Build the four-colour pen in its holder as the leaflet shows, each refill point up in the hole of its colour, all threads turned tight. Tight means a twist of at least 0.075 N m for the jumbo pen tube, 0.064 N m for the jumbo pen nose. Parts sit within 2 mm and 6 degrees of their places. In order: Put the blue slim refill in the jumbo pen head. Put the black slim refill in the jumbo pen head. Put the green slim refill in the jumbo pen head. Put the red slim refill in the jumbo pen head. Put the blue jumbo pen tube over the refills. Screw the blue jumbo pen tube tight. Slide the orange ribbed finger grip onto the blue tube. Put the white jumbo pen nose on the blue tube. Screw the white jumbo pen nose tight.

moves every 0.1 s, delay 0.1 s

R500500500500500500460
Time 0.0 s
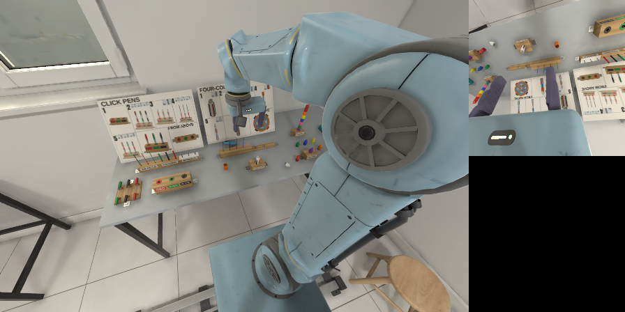C548 R505577343499600500404500471072e537517270

R501504504500500500460
R502510511499500500460
R504518521498500499460
R505524530498500499461
R506529536
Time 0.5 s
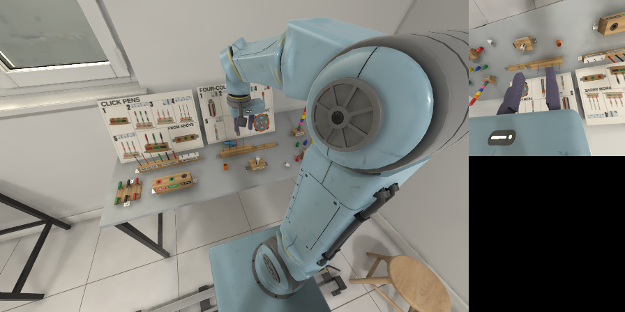C548 R505581348500600499404500471036e535517275

R506530537499500500500
R507531538
R507532538
R507532538500500499500
R506532537499500499500
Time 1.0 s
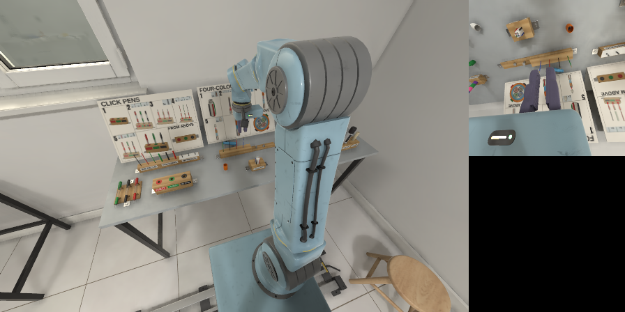C548 R509599370501600497404500471011e527522295

R506533537
R507532536499500500500
R506530532
R504525525
R503517516500500499500
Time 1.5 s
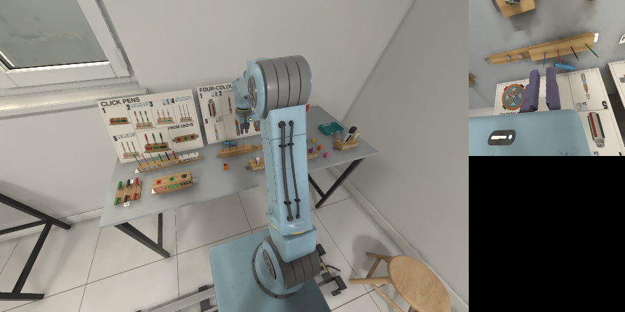C548 R512614387501600494404499471011e523532317

R501511510
R500505504
R500502501500500500500
hold
hold
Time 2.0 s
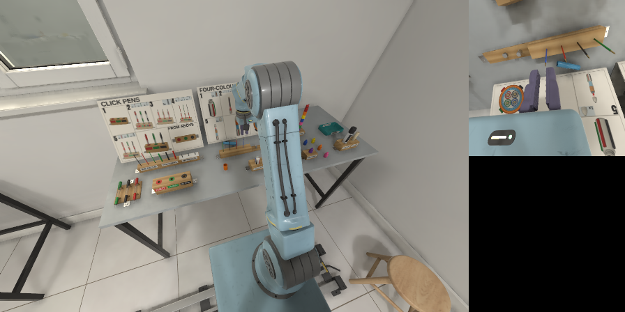C548 R513620393502600494404500471011e522536323

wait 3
R500507500
R501515500
R501520500
R501520499
R501515500
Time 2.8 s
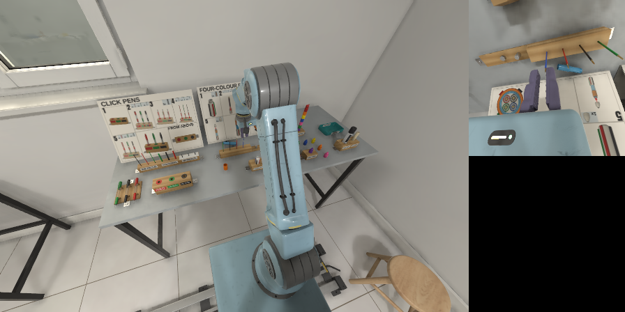C548 R513624393502600494404500471011e521537325

R501509500
R500504500
hold
R500500500
R500500500500500500488
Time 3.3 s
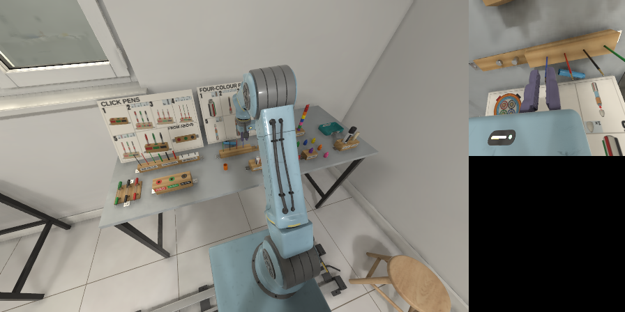C548 R513630393502600494404500471011e521539327

hold
hold
hold
hold
hold
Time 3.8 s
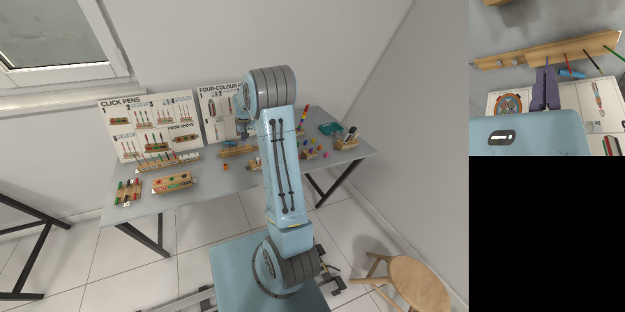C548 R513630393502600494404500471002e521539327

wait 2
R500494500
R500487500
R500480500
R501475498
R508470487
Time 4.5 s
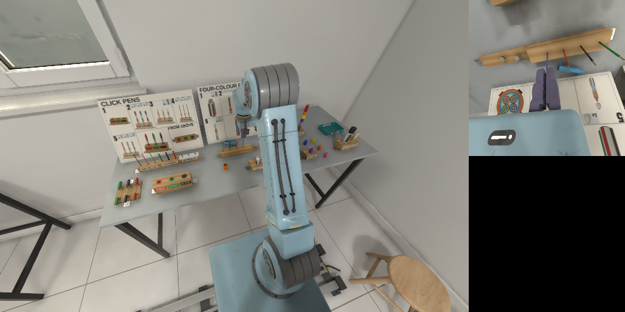C548 R513624392502600494404500471002e522537325

R516469474
R523476463
R526485458
R524492459499500500500
R521496465
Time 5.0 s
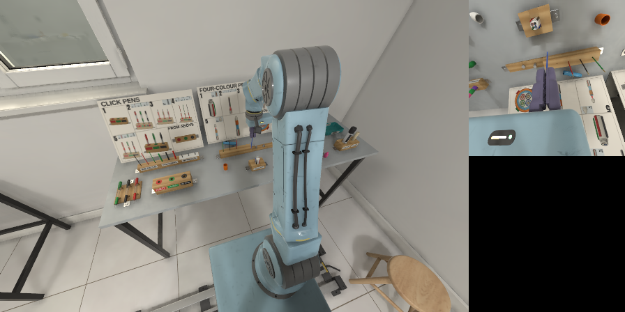C548 R523611376502600494404500471002e528527308

R514499477
R507500488
R502501495
hold
hold
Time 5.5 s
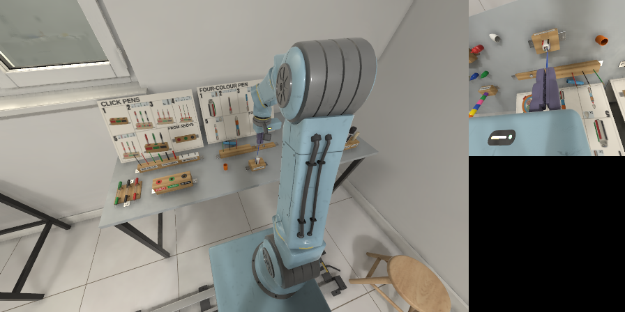C548 R529611367502600493404500471002e532522299

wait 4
R500501500
R500504500
R500506500
R501505500
R501505499
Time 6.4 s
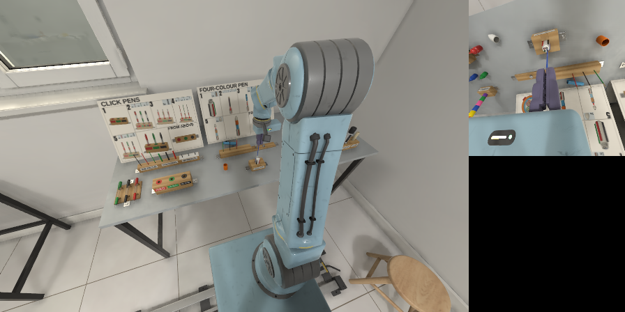C548 R529612367502600493404500471002e531523300

R500505499
R500506500
R500506500
R500506500
R499505501
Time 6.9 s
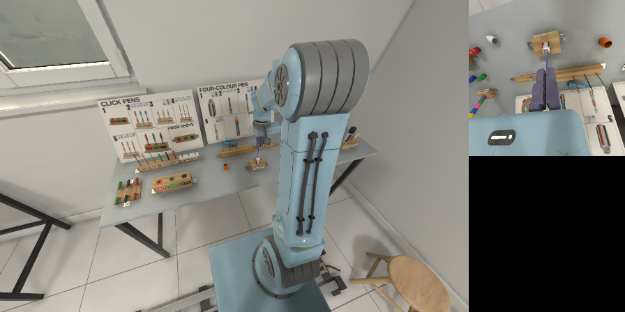C548 R529616367502600493404500471002e531523301

R500505501
R500506501
R500506500
R500506500
R500505500
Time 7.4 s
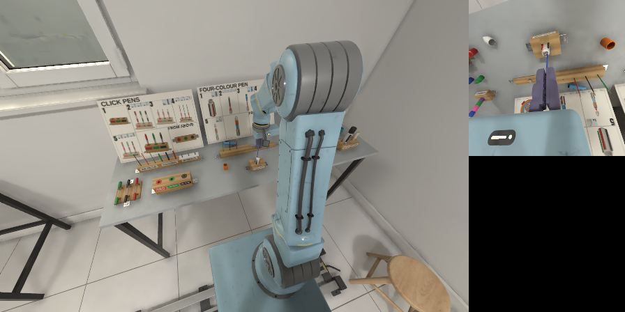C548 R529619367502600493404500471002e531524303

R500506500
R500506500
R500505500
R500505500
R500506500
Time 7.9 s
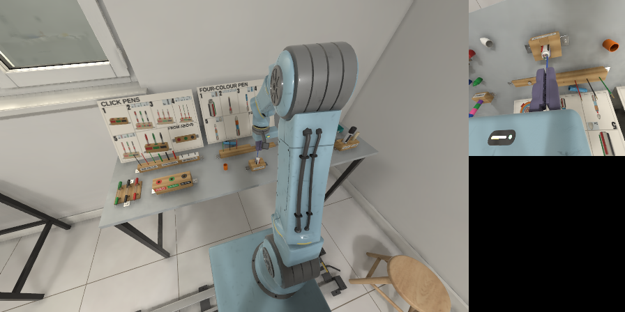C548 R529622367502600493404500471002e531525304

R500506500
R500505500500500500510
R500503500500500500506
hold
R500501500
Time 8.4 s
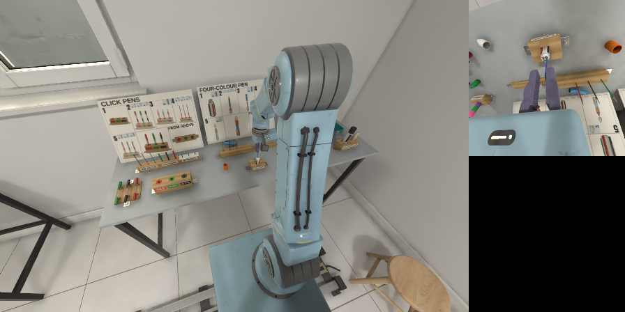C548 R529624367502600493404500471012e530525306

hold
hold
hold
R500494499
R499487499
R499478500
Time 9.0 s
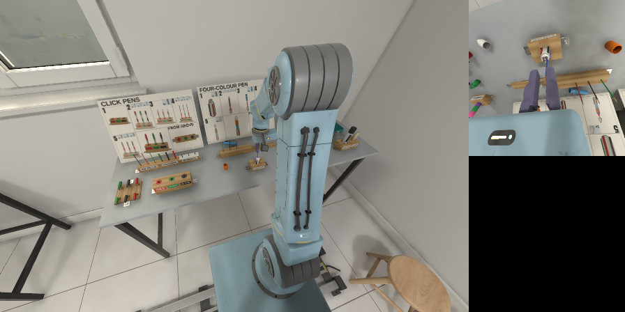C548 R529624367502600493404500471012e530525305

R497473502
R484481510
R468493520
R458504526
R458508526
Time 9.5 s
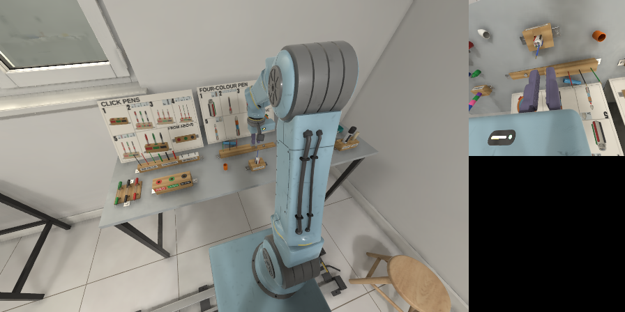C548 R521614371502600493404500471012e529525304

R457512526
R460514525
R466513521
R474512516
R484510509
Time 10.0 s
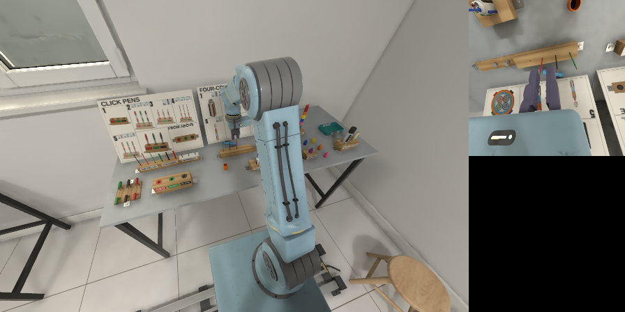C548 R500620384502600493404500471012e518533318

R493507505
R498503502
hold
hold
hold
hold
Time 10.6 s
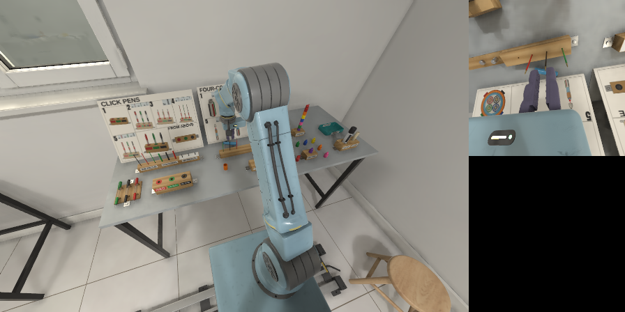C548 R496623387502600493404500471012e515536321

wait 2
R500509500
R501518499
R501518500
R501512500
R501506500
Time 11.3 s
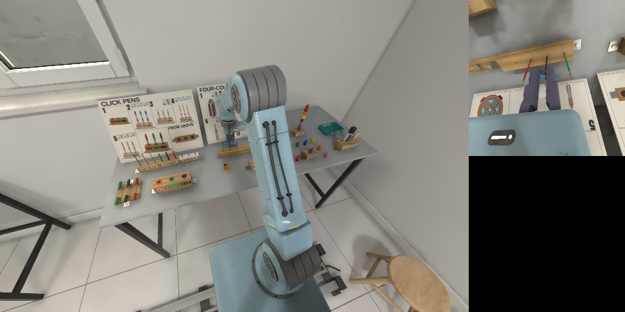C548 R496629387502600493404500471012e515538323

hold
R500500500
R500500500500500500488
hold
R500500500
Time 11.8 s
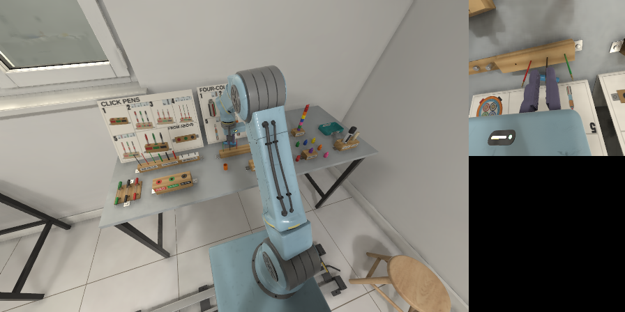C548 R496630387502600493404500471008e515538324

hold
hold
hold
R500494500
R500488500
R500480500
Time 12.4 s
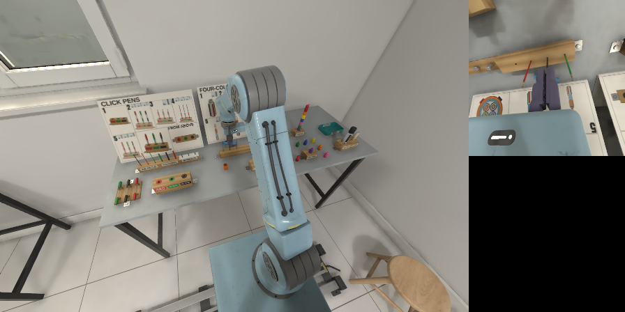C548 R496629387502600493404500471002e515538323

R501475499
R510472490
R521472480
R531478471
R536485468
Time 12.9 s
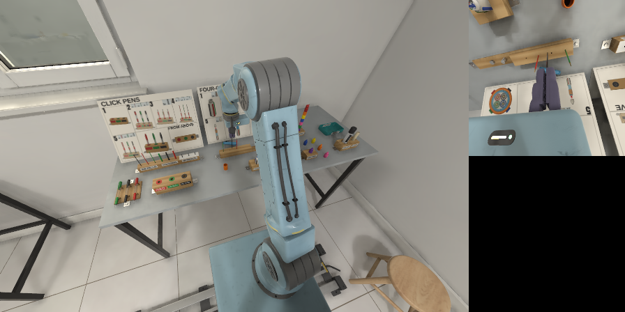C548 R501616383502600493404500471002e519532315

R540490467
R541493469
R536497476
R532499484
R522500492
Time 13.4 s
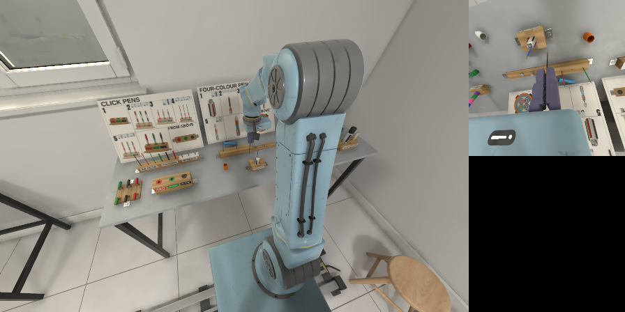C548 R521611367502600494404500471002e530523299

R512500497
R505501500
hold
hold
hold
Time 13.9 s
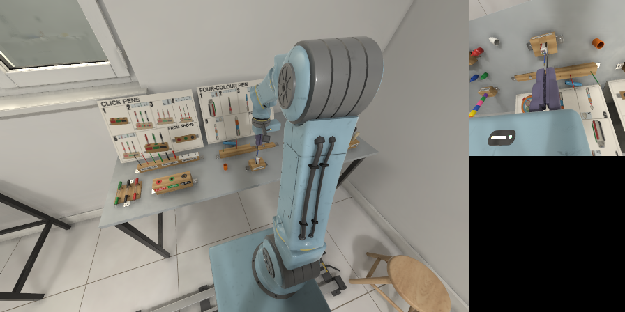C548 R527611365502600493404500471002e532522297

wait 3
R501501500
R502502500
R504504501
R504504501
R503504501
R502504500
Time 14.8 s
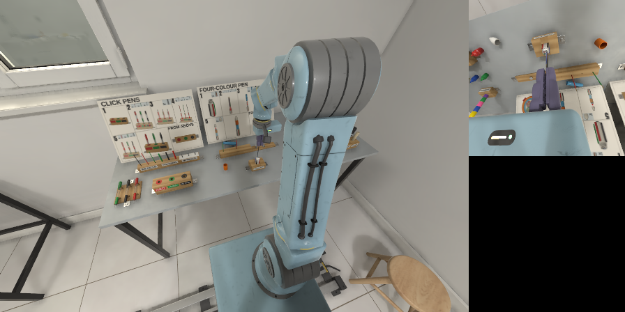C548 R529612365502600493404500471002e532522298

R501506500
R500506500
R500506500
R500505500
R500505500
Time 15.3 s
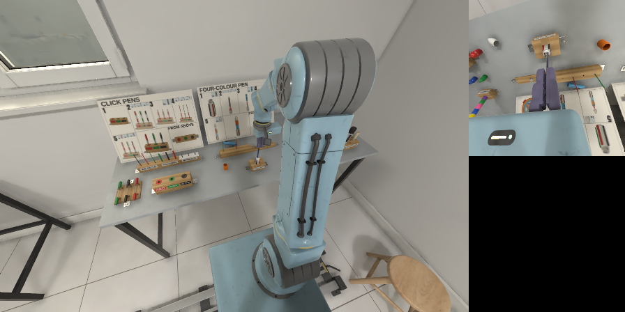C548 R529615365502600493404500471002e532523300

R500506501
R500506501
R500506500
R500506500
R500505500
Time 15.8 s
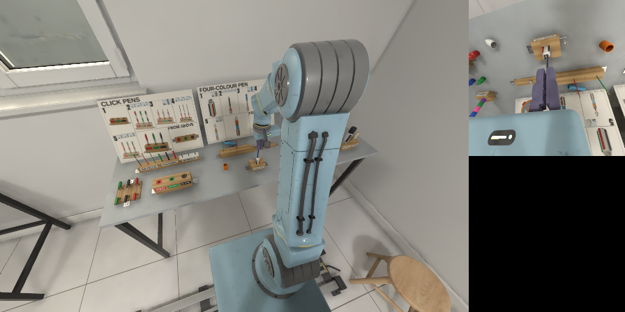C548 R529618365502600493404500471002e531523301

R500505500
R500506500
R500506500
R500506500
R500506500
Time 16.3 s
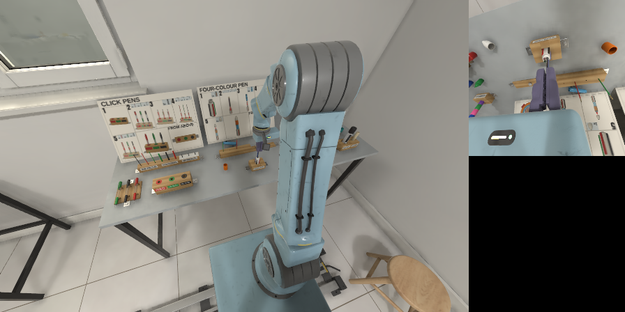C548 R529622365502600493404500471002e531524303

R500506500
R500505500500500500510
R500503500500500500506
hold
hold
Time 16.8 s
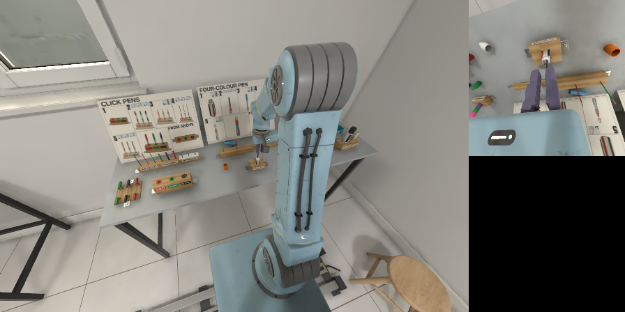C548 R529624365502600493404500471015e531525304

hold
hold
hold
hold
R500495500
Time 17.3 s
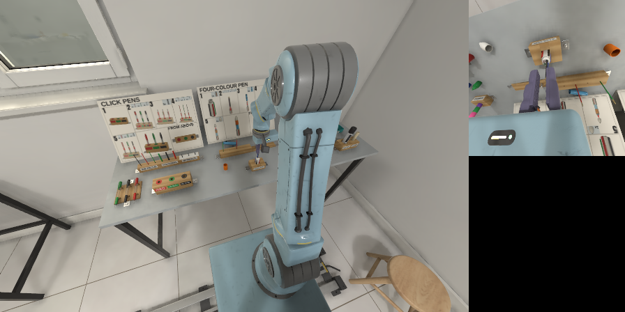C548 R529624365502600493404500471012e531525304

R499488499
R499478499
R498473501500498500500
R488480506500489500500
R475491513500480500500
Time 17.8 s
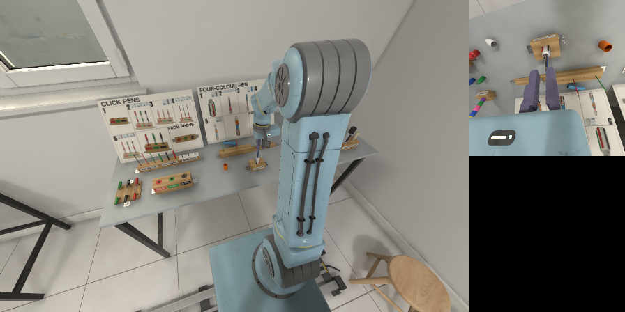C548 R529617365502600493404500471012e532523300

R463501518500477500500
R457505520500480500500
R454508521500482500500
R455510521500483501500e478514523
R456511521500482501500
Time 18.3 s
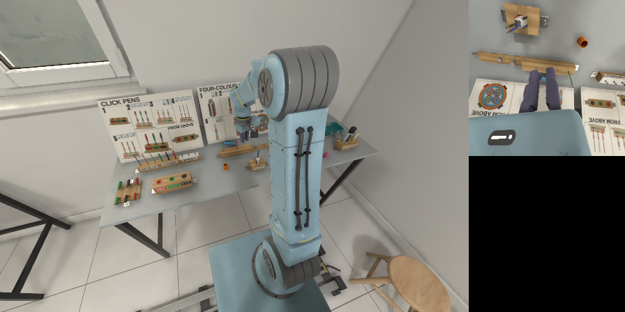C548 R510615374505600495422500438012e525527308

R458512520500482500500
R466512516500483500500
R474511512500484500500
R486508507500487501500
R493505503501491501500
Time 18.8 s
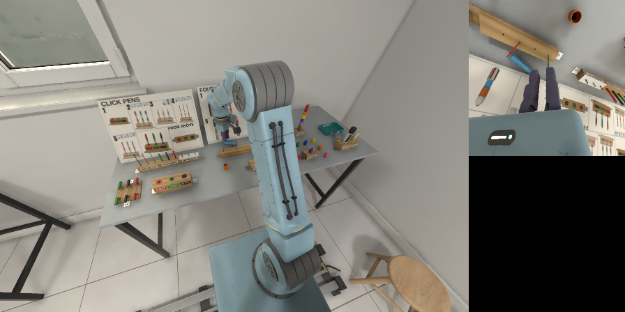C548 R491621383506600496443500418012e515535319

R499502501501496500500
hold
hold
hold
hold
hold
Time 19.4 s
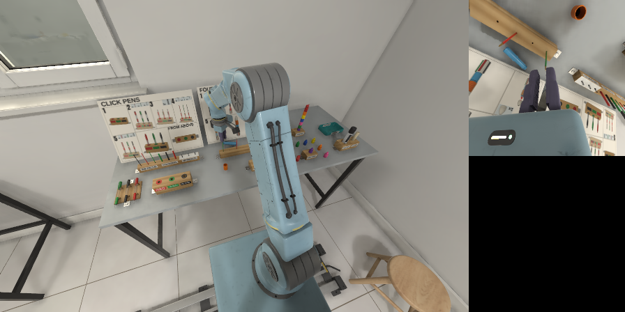C548 R488623384506600497453500412012e515536320

hold
R500510500
R501519500
R501519500
R501512500
R500506500
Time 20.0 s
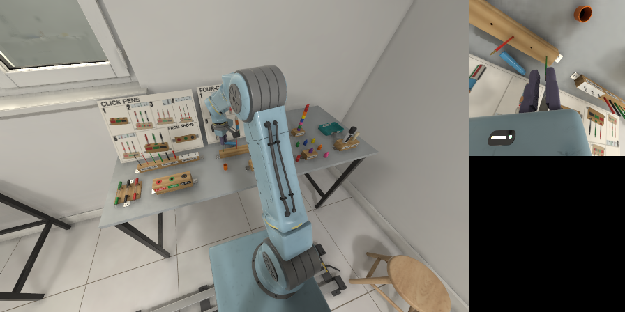C548 R488629384506600497453500412012e514537322

hold
R500500500
R500500500500500500488
hold
hold
hold
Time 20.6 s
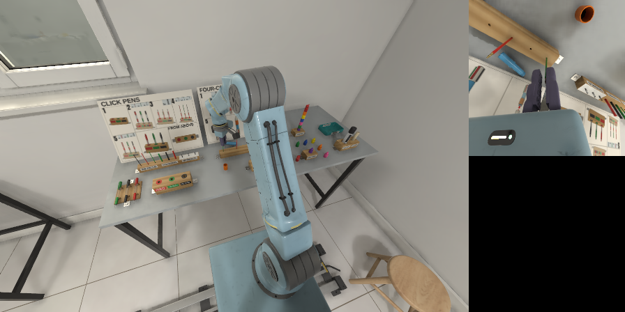C548 R488630384506600497453500412008e514538323

hold
hold
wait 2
R500494500
R500487500
R500480500
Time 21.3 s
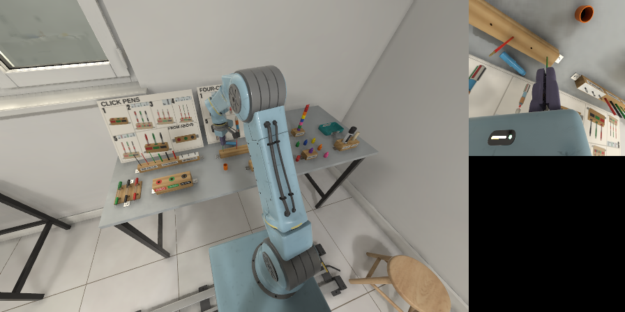C548 R488628385506600497453500412002e514538322

R502476500500498500500
R512474498500489500500
R525476496499480500500
R538480494499478500500
R545486491499480500500
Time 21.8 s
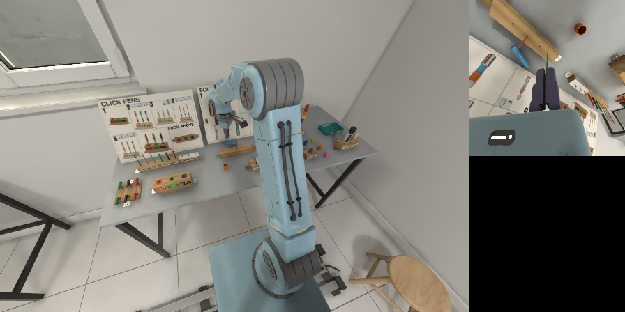C548 R496616383507600498471500404002e519533317

R549490489500481500500
R549493488500482500500
R547495486500482500500
R545496484500482500500
R536497483500482500500
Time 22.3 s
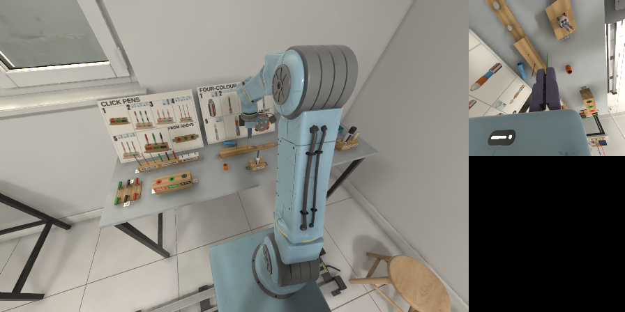C548 R521611377507600501506500400002e532525307

R524499484499483500500
R513500488499488500500
R505501493500493500500
R501501497
R500500499500499500500
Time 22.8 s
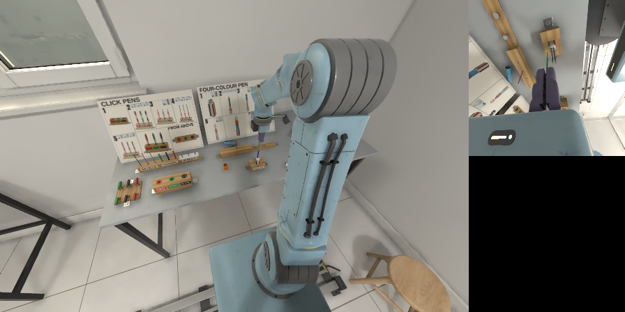C548 R531611371507600502529500404002e537522299

hold
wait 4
R501501499
R501503498
R502504497
R502504496
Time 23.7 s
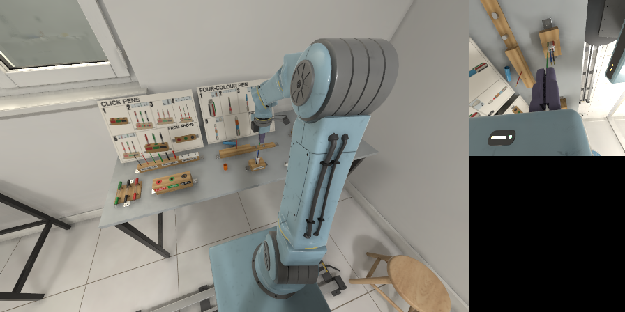C548 R531612370507600502529500404002e537522299

R502504497
R501504498
R500505499
R500505499
R500506500
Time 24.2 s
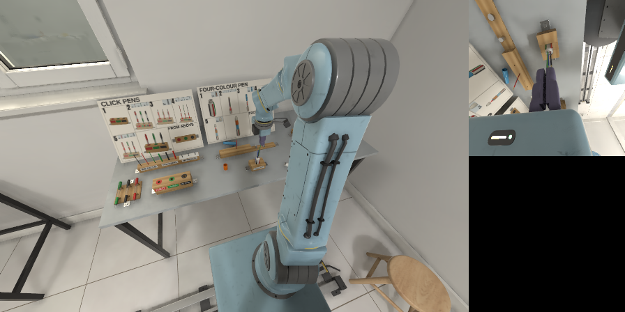C548 R532614369507600502529500404002e537522299

R500506500
R499506500
R499505500
R499505500
R500506499
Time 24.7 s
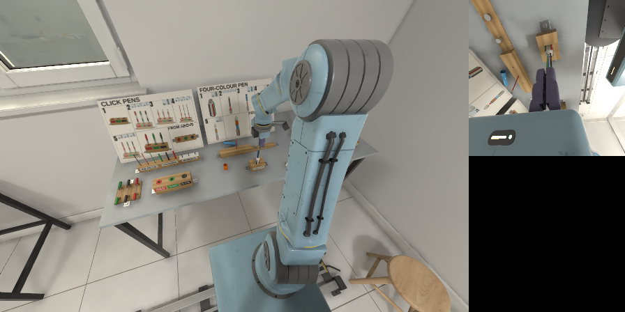C548 R532617369507600502529500404002e537523300

R500506499
R500506500
R500506501
R500506500
R500505500
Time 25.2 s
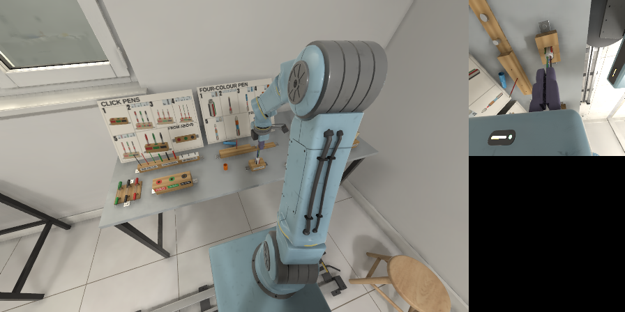C548 R531621369507600502529500404002e537523302

R500505500
R500506500
R500506500
R500506500500500500510
R500504499500500500506
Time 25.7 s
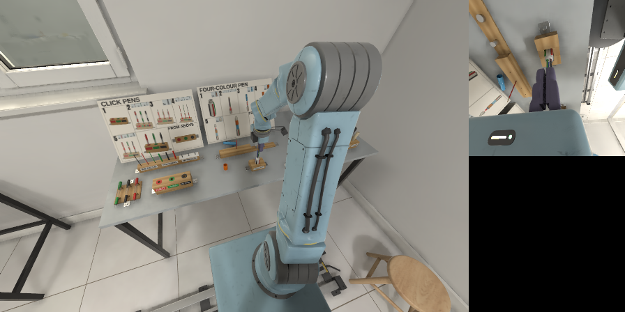C548 R531623369507600502529500404002e537524304

hold
hold
hold
hold
R500499501
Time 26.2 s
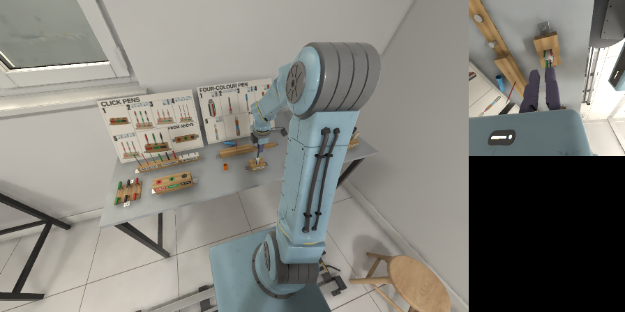C548 R531624368507600502529500404012e537524304

R500494500
R501488500
R501479500
R498473502500501500500
R487480511500507500500
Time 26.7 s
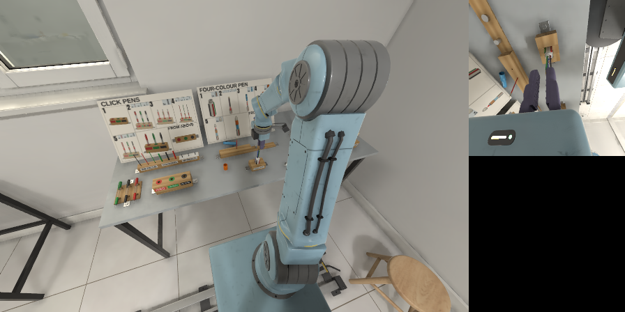C548 R532618369507600502529500404012e537523301

R475493521500513500500
R467504528500515500500
R465508529500513500500
R465513529500511500500
R468514527500510500500
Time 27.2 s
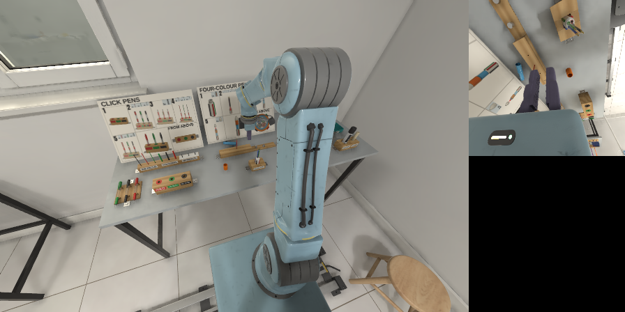C548 R517616381507600501507500400012e532527310

R474513521500510500500
R481512516500510500500
R489509509500507500500
R495506504501505500500
hold
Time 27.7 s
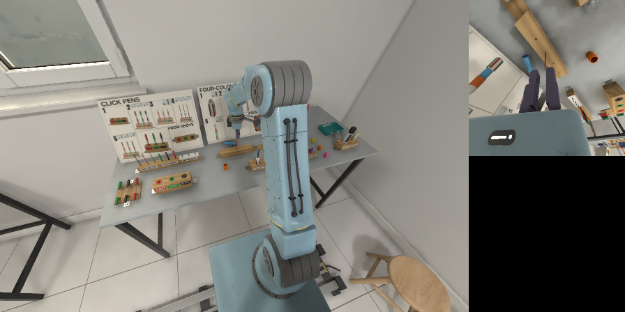C548 R506622390507600499491500400012e525535322

hold
hold
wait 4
R500510501
R500519501
R500519501
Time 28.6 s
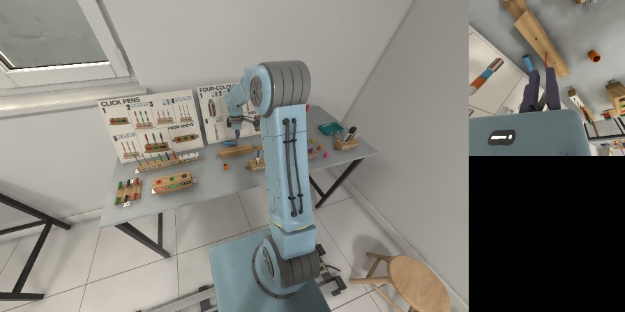C548 R506624390507600500490501401012e524535323

R500512501
R500506501500500500500
hold
hold
R500500500500500500488
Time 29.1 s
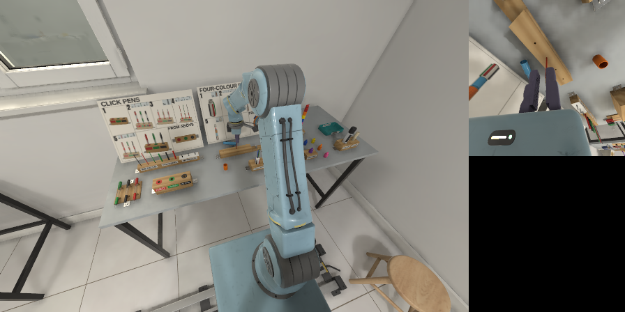C548 R506630390507600499489500401012e524537325

hold
hold
hold
hold
hold
R500494500
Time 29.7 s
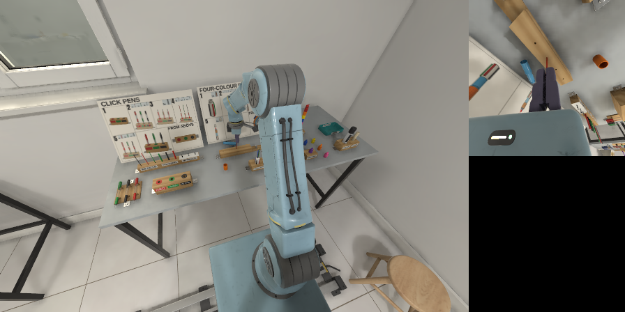C548 R506630390507600500489500401002e524537325

R500487500
R500479500
R503475499500501500500
R514472495500506500500
R527474489500512500500
